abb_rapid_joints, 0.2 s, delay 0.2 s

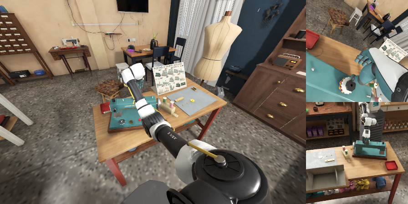R joints 56 13 68 -5 -88 20, 656 -386 247, 0 1 -100, 87 -49 -1, 43, tips 12 19 124, 21 77 126, 4 77 125, -12 78 122, -28 80 109. Torso joints 351. Base. Head -39 38. Camera 77 -61 682, 58 -49 -64, -63 -77 2
MoveAbsJ [56.1,12.7,67.8,-5.1,-87.8,19.8], vmax, fine, tool0;
g_MoveTo 42.7;
Set_thumb [11.9,19.4,124.2];
Set_index [21.2,77.0,125.7];
Set_middle [3.8,77.2,125.0];
Set_ring [-12.3,78.0,122.1];
Set_little [-27.6,80.0,109.2];
Set_torso [351.3];
Set_base [0.0,0.0,0.0];
Set_head [-39.3,38.4];

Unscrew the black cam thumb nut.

MoveAbsJ [49.6,12.5,80.5,-5.1,-94.2,20.8], vmax, fine, tool0;
g_MoveTo 45.2;
Set_thumb [15.9,16.4,124.2];
Set_index [21.2,76.0,124.7];
Set_middle [3.8,76.2,125.0];
Set_ring [-12.3,77.0,121.1];
Set_little [-27.6,79.0,109.2];
Set_base [-0.2,0.1,0.0];
